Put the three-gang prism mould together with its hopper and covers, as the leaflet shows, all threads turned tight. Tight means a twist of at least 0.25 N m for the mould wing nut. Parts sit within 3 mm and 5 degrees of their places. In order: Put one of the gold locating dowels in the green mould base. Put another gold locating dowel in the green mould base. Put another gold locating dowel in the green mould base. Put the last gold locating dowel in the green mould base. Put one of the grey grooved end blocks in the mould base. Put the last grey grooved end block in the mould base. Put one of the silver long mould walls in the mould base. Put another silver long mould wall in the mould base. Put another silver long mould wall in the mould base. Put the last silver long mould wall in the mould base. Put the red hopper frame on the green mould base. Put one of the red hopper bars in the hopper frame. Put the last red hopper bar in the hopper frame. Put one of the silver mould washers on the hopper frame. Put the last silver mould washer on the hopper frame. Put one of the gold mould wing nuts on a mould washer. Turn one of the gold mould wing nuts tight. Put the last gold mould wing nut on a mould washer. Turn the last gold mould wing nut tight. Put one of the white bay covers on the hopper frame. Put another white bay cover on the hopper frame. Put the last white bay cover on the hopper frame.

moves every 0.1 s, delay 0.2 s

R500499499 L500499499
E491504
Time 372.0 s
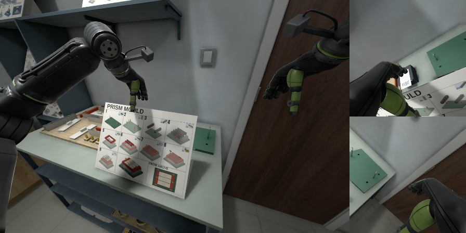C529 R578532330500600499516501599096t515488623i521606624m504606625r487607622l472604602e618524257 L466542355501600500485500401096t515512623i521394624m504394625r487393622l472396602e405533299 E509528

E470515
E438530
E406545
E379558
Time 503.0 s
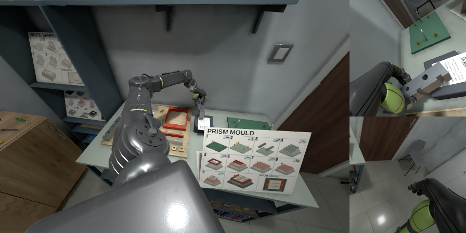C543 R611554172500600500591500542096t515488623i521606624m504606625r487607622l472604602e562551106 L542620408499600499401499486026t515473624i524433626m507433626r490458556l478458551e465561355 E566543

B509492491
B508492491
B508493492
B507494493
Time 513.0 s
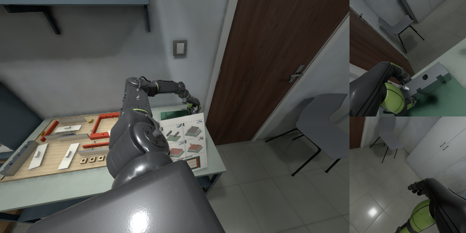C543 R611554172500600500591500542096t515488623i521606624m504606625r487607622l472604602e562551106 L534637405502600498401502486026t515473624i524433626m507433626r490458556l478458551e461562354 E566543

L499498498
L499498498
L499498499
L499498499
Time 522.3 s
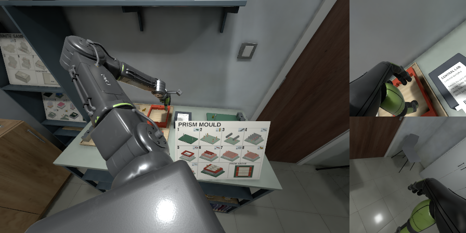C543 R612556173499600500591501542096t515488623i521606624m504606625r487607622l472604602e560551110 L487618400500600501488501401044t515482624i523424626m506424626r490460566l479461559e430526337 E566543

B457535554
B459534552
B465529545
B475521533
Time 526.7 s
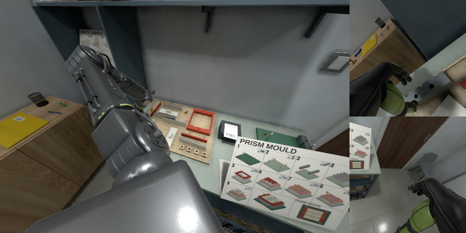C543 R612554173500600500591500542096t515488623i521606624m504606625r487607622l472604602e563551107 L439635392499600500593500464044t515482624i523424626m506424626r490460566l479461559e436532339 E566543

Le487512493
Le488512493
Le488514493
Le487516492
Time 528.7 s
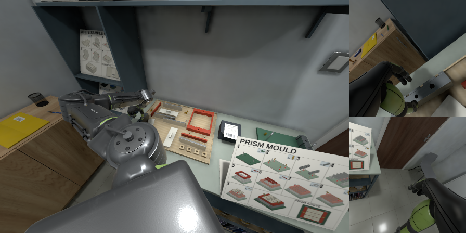C543 R612554173500600500591500542096t515488623i521606624m504606625r487607622l472604602e563551107 L439636392500600500593500464044t515482624i523424626m506424626r490460566l479461559e420561325 E566543

L501520498501499499500
L501519499
L500517500
L501514500
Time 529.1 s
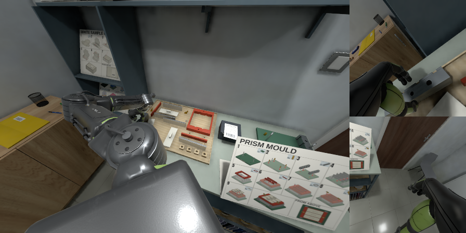C543 R612554173500600500591500542096t515488623i521606624m504606625r487607622l472604602e563551107 L439645391501600501594499465044t515482624i523424626m506424626r490460566l479461559e421563326 E566543

L501508500
hold
hold
hold
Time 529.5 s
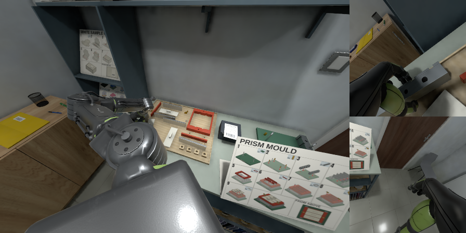C543 R612554173500600500591500542096t515488623i521606624m504606625r487607622l472604602e563551107 L439648391501600501594499465044t515482624i523424626m506424626r490460566l479461559e422564328 E566543

hold
Lt500495500i500506500m500506500
hold
Lt500495500i500506500m500506500
Lt500496500i500506500m500506500
Lt500496500i500506500m500506500
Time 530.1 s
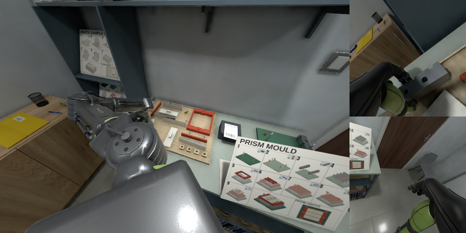C543 R612554173500600500591500542096t515488623i521606624m504606625r487607622l472604602e563551107 L439648391501600501594499465034t515478624i523429626m506429626r490460566l479461559e422564328 E566543

Lt500501500i500506500m500506500
Lt501491498i500505499m500505498
Lt503473491i498512495m499512494r500500498l500499498
Lt505458482i497519492m499519490r500500497l501500497
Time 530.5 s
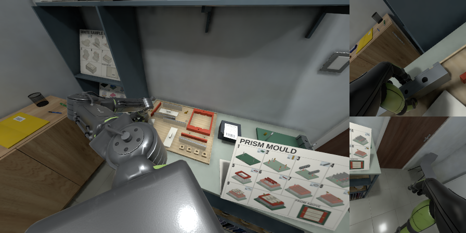C543 R612554173500600500591500542096t515488623i521606624m504606625r487607622l472604602e563551107 L439648391501600501594499465029t515478625i524434626m507434626r490460566l479461559e422564328 E566543

Lt505455479i497522491m499521489r500500497l501499497
Li497523491m499522489r500500497l501499498
Lr500500497l501500498
Ll500500498
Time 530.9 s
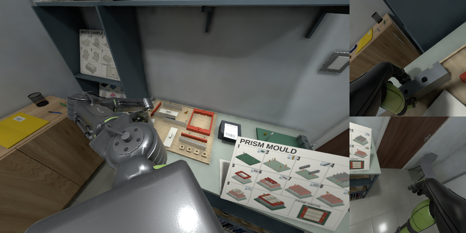C543 R612554173500600500591500542096t515488623i521606624m504606625r487607622l472604602e563551107 L439648391501600501594499465025t515475624i523434625m509434625r490460562l479460556e422564328 E566543

Lr500500497l500500498
hold
Lr500499497l500499498
hold
hold
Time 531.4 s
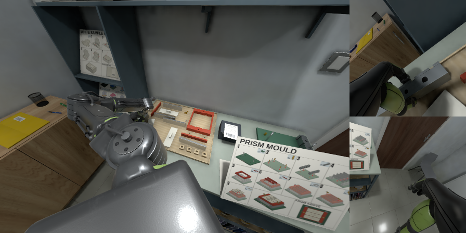C543 R612554173500600500591500542096t515488623i521606624m504606625r487607622l472604602e563551107 L439648391501600501594499465025t515475624i522434625m510434625r490459558l479460553e422564328 E566543

Li498522492m495522489r500499499l500499499
L502498500
hold
Lt507457479i498523491m500522489r499499499
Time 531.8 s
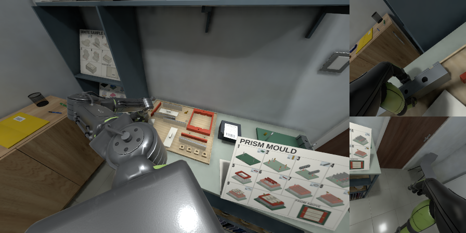C543 R612554173500600500591500542096t515488623i521606624m504606625r487607622l472604602e563551107 L439648391501600501594499465025t514474624i522434625m506434625r490458557l478458551e422564328 E566543

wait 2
L501497499
L501496499
L501495498
L501494498
L501493499
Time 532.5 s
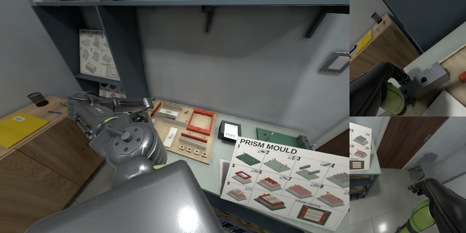C543 R612554173500600500591500542096t515488623i521606624m504606625r487607622l472604602e563551107 L440648391501600501594499465025t514474624i522434625m504434625r490458556l478458551e422563327 E566543

L500491499
L501490499
L501489500
L501489500
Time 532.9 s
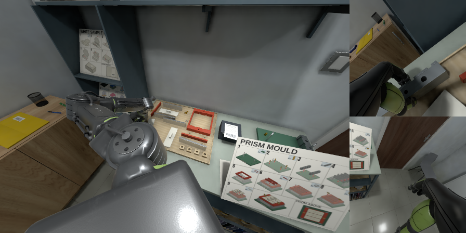C543 R612554172500600500591500542096t515488623i521606624m504606625r487607622l472604602e563551106 L440647390501600501594499465025t516475624i521434625m504435625r490458556l478458551e422563326 E566543

L501489499
L502485499t503456479m501521490r500499500
L502486499
L501490499
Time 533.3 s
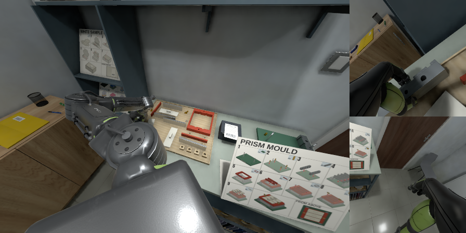C543 R612554172500600500591500542096t515488623i521606624m504606625r487607622l472604602e563551106 L440645390501600501594499465025t516475624i521434625m504435625r490457556l478458551e421562326 E566543

hold
hold
hold
hold
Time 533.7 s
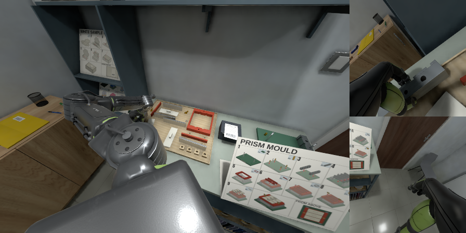C543 R612554172500600500591500542096t515488623i521606624m504606625r487607622l472604602e563551106 L440644390501600501594499465025t515475624i521434625m503435625r490457556l478458551e421562326 E566543

Lt503456479
L502493498
hold
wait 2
L500491499t503457479
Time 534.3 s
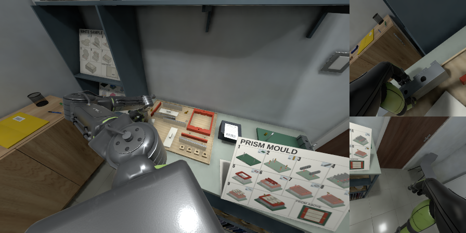C543 R612554172500600500591500542096t515488623i521606624m504606625r487607622l472604602e563551107 L440644390501600501594499465025t514475624i521434625m503435625r490457556l478458551e421562326 E566543

L501489499
L502485498
L503482498500501500500
L505479499500503500500
L508477499500505500500
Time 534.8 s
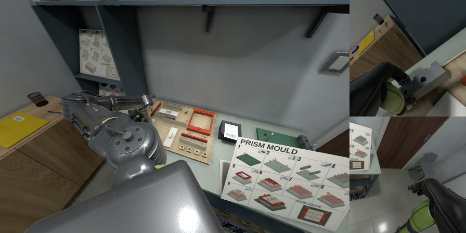C543 R612554172500600500591500542096t515488623i521606624m504606625r487607622l472604602e563551106 L440640390501600501593499464026t514475624i521434625m503434626r490457556l478458551e420561324 E566543

L513480499500508500500e498500497
L518485500500510500500
L523488500500514501500t503457479
L526488500500517501500
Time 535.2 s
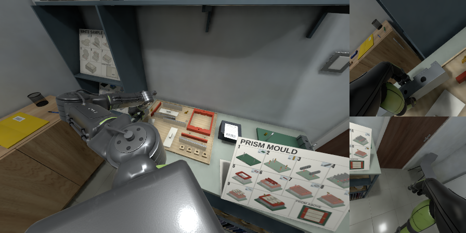C543 R612554172500600500591500542096t515488623i521606624m504606625r487607622l472604602e563551107 L445635390501600501589499454026t513475624i521434625m503434626r490457556l478458551e419561324 E566543

L528489500500518500500
L528489500500518500500
L528489499499518500500m502523488
L528488500500518500500
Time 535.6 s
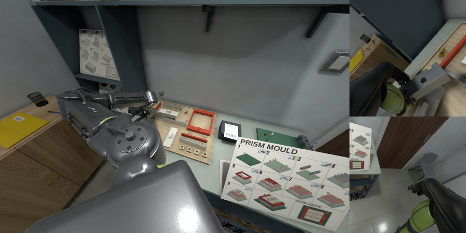C543 R612554172500600500591500542096t515488623i521606624m504606625r487607622l472604602e563551107 L456633390501600501574500432025t512474624i522434625m503434626r490457556l478458551e420558325 E566543

L527489500500517500500
L527489499500517500500e502499503
L527489499500518500500i498521492e503501503
L527488500500518501500t509457480e503499504
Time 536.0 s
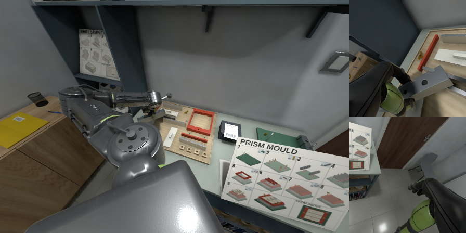C543 R612554172500600500591500542096t515488623i521606624m504606625r487607622l472604602e563551107 L466631391501600500556500417025t509474624i522435625m508433626r490457556l478458551e421557327 E566543

L528488500500518500500t511457479i498521491m497523488e504497505
L528489499500518500500e503498504
L527488499500518500500e505499505
L527488500500518500500
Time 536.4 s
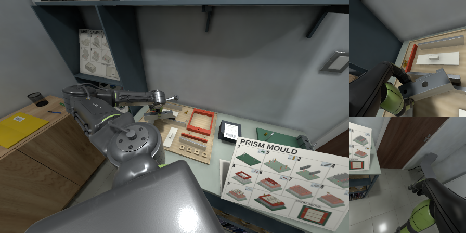C543 R612554172500600500591500542096t515488623i521606624m504606625r487607622l472604602e563551106 L478629391500600500530500405025t510474624i523436625m508433626r490457556l478458551e423557329 E566543

L527488499500517500500
L527489499500517500500
L527489499500518500500
L526489499500518500500
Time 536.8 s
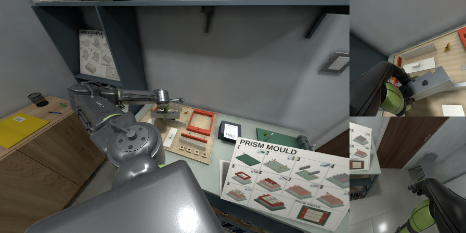C543 R612555172500600500591500542096t515488623i521606624m504606625r487607622l472604602e562552106 L491627391500600500500500400025t511474624i523435625m508433626r490457556l478458551e426556333 E566543

L523489499500515500500
L518489499500512500500
L512490499501508500500t507457480m498523489
L508491499501505500500e503504502
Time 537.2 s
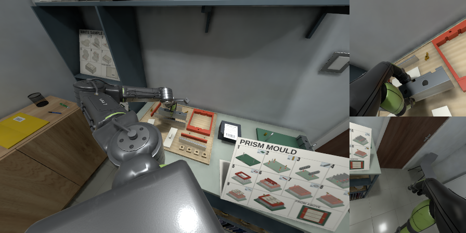C543 R612555172500600500591500542096t515488623i521606624m504606625r487607622l472604602e562552106 L501625392499600500477500403025t511474624i523435625m508433626r490457556l478458551e429555336 E566543

L509492499500506500500
L514491499500509500500
L521489498501513500500
L525488498501516500500
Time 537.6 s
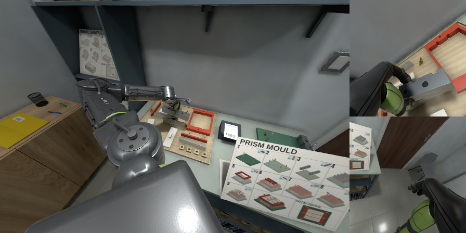C543 R612554172500600500591500542096t515488623i521606624m504606625r487607622l472604602e563551107 L505624392499600500468500405025t509474624i524436625m510433626r490457556l478458551e430555337 E566543

L527488499500518500500
L527488499500518500500
L527488499500518500500
L527487499501518500500
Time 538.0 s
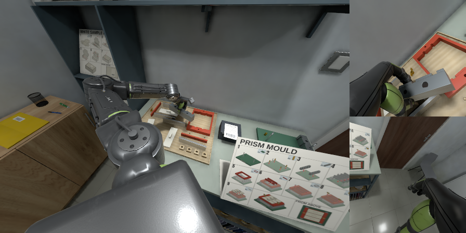C543 R612554172500600500591500542096t515488623i521606624m504606625r487607622l472604602e562551106 L515622392499600501446500416025t509474624i524436625m510433626r490457556l478458551e435554341 E566543

L526488499501517500500
L526488499500517500500t510457480i497521492
L526488499500518500500
L527487499501518500500
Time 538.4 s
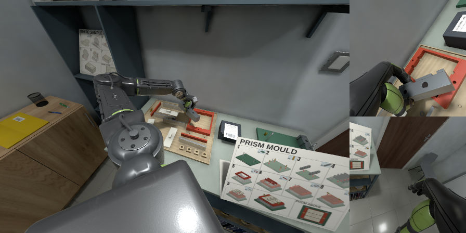C543 R612554172500600500591500542096t515488623i521606624m504606625r487607622l472604602e562551106 L528620393499600501423500436025t509474624i524436625m510433626r490457556l478458551e442554346 E566543

L526487498501518500500
L526487498500518500500
L526487499500518500500
L526487499501518499500
